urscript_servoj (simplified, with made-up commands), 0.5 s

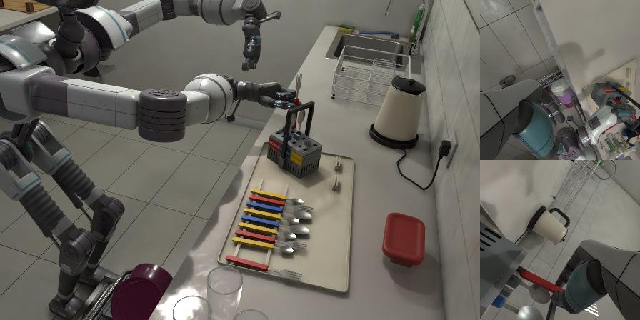R joints 125 5 -104 101 -6 -89 14, 809 207 1092, 87 -48 8, 48 88 6, 0, tips 22 43 154, 24 72 155, 9 55 80. L joints 91 93 -52 105 143 -77 109, 588 413 1139, 16 -99 0, -1 0 100, 29, tips 22 -34 153, 30 -82 155, 6 -83 154. Torso joints 378. Base. Camera 1009 -1040 1699, -23 80 -56, 94 32 7
right: servoj([2.1759, 0.0851, -1.8204, 1.7583, -0.0998, -1.5464, 0.2518])
right: rq_move(255)
right: set_thumb([0.022, 0.043, 0.154])
right: set_index([0.024, 0.072, 0.155])
right: set_middle([0.009, 0.055, 0.080])
left: servoj([1.5852, 1.6253, -0.9016, 1.8370, 2.4980, -1.3414, 1.9044])
left: rq_move(194)
left: set_thumb([0.022, -0.034, 0.153])
left: set_index([0.030, -0.082, 0.155])
left: set_middle([0.006, -0.083, 0.154])
set_torso([0.378])
set_base([0.000, 0.000, 0.0000])

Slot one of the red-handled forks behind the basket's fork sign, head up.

right: servoj([2.1298, 0.0876, -1.8508, 1.7449, -0.1262, -1.5366, 0.2779])
right: set_thumb([0.023, 0.050, 0.152])
right: set_index([0.025, 0.064, 0.153])
right: set_middle([0.009, 0.054, 0.080])
left: servoj([1.5834, 1.6258, -0.9037, 1.8374, 2.4981, -1.3396, 1.9020])
left: rq_move(193)
left: set_middle([0.006, -0.082, 0.154])
set_torso([0.379])
set_base([0.000, 0.000, 0.0002])
